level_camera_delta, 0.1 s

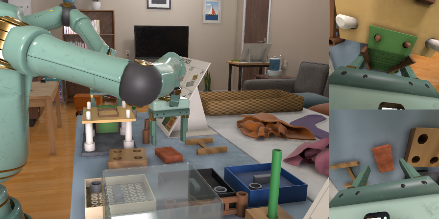R 14 301 968, 0 100 1, -93 0 -38, 83. L -213 285 1228, 0 100 -1, -98 0 -20, 80. Base. Camera 360, 0 21 98, 100 0 0

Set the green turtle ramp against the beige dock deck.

R500500500 L500501500500500500524 B500500500
